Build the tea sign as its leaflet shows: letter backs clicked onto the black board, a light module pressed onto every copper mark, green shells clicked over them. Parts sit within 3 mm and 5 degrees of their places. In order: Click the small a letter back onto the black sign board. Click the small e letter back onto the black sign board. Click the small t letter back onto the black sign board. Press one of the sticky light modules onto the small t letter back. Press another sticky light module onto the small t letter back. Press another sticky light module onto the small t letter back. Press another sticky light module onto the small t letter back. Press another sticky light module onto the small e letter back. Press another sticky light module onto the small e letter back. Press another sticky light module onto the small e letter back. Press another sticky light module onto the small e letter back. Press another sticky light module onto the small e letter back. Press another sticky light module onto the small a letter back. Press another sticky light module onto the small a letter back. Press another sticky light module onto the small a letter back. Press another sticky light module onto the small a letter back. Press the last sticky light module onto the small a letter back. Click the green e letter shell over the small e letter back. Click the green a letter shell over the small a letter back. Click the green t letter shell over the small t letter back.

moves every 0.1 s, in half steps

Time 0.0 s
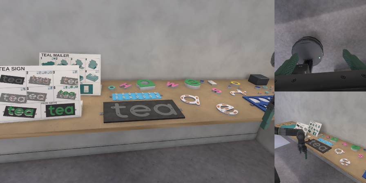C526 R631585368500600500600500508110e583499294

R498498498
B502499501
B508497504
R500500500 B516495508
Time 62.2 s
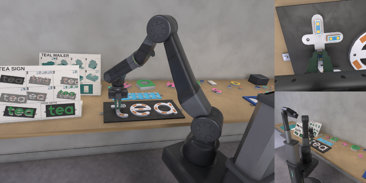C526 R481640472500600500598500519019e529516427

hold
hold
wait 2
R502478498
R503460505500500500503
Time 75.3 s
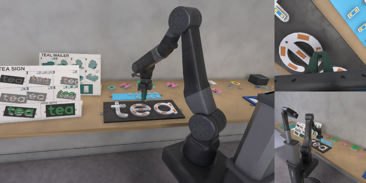C526 R522633490500600500544500590011e551508433

R511498486500486500500
R505498495
hold
hold
R500514498
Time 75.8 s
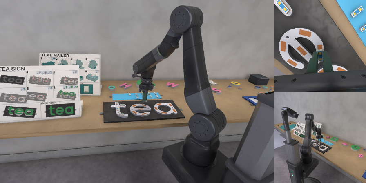C526 R523633489500600500541500591011e552507432

R500530498
R500532500
R500526500
R502520498
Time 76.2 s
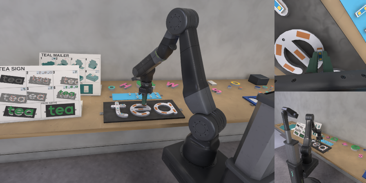C526 R522639489500600500541500591011e549510436

R502516498
R500508498
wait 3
R500504498500500500513
hold
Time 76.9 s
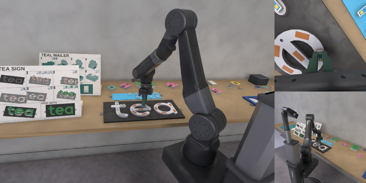C526 R523640489500600500541500591011e548510436

hold
hold
hold
hold
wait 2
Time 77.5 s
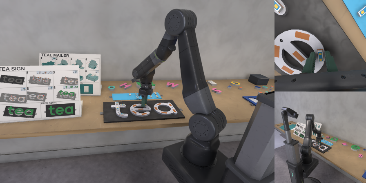C526 R523641489500600500541500591024e548510437

R502480500
R499462504500504500503
R485460528500520500500
R467472557500536500500
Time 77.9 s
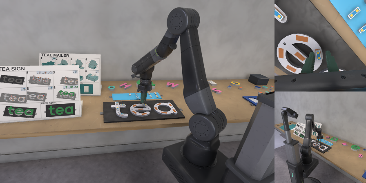C526 R520634493500600500550500587027e550509435

R451490584500554500500
R442502601500564500500
R437506608500568500500
R439506607500568500500
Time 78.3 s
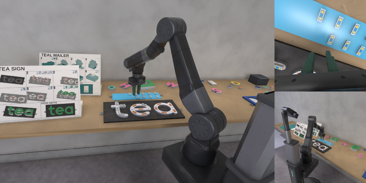C526 R509634512500600500580500560027e542519448

R446506594502562500500
R455504579502552500500
R467502557502538500500
R478502539502526502500
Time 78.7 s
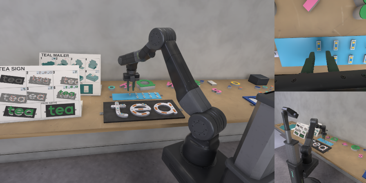C526 R498636531501600500598500522027e535530459

R490500519502514502500
hold
hold
R500498498
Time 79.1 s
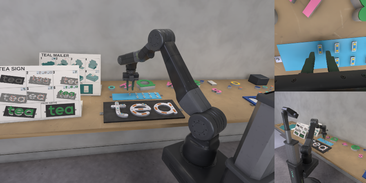C526 R497636532500600500598500518027e534532460

hold
R500498498
R500498498
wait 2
R502516498
R502534500
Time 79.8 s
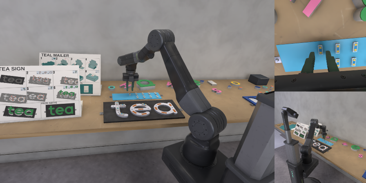C526 R497638532500600500598500518027e534532460

R502542500
R500536500500500500473
R500522498
R500510498
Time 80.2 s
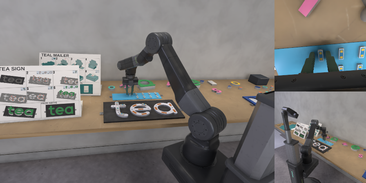C526 R497645533500600500598500518027e532536463

hold
hold
hold
hold
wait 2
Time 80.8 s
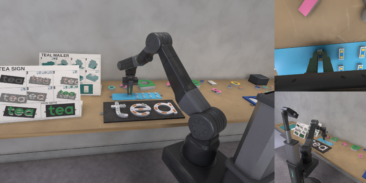C526 R497645533500600500598500518011e532536463

R502484498
R503466496
R505444487500508500500
R508440471500518500500
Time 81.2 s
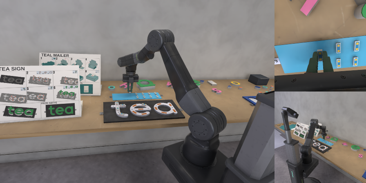C526 R498637531500600500599500514011e534533460

R514456439500534500500
R521478410500550500500
R524492397500560500500
R524496395500562500500
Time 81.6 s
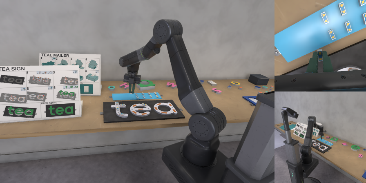C526 R502633512500600501597500476011e538521448

R524498397500560500500
R523498401498558500500
R518498414498552500500
R515500432500542500500
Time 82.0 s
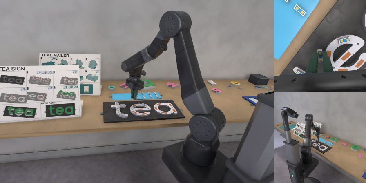C526 R506633492500600500580500440011e543512436

R512500449500530500500
R509498465500520500500
R505498483498510500500
R503498494
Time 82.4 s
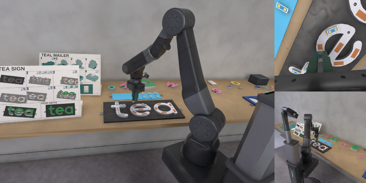C526 R507633486500600500572500430011e545510431

R502500498500500500500
hold
hold
R502514500
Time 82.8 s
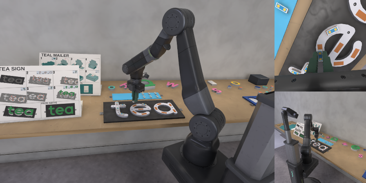C526 R507633486500600500572500430011e545510431

R502528500
R502532500
R502526498
R502520498
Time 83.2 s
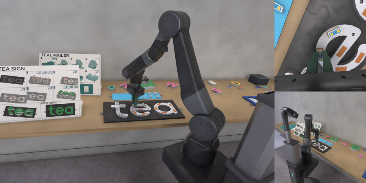C526 R507640486500600500572500430011e542512434

R502514498
R502508498
hold
hold
R502504498
R502502498500500500513
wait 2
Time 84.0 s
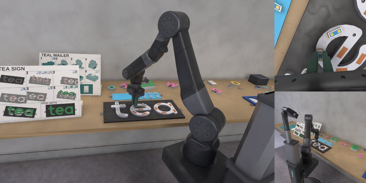C526 R507640486500600500572500430011e541512435

hold
hold
hold
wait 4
R502480498
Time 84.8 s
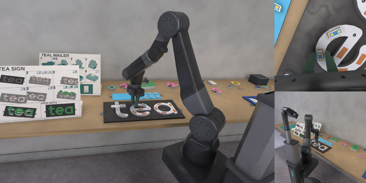C526 R507641486500600500572500430024e541513435

R504462503500498500503
R506460523500482500500
R507472548500464500500
R511490573500444500500
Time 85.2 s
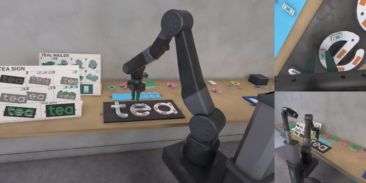C526 R508634491500600500580500441027e544511435

R513502590500430500500
R514506596500428500500
R513506592500430500500
R512506578500440500500
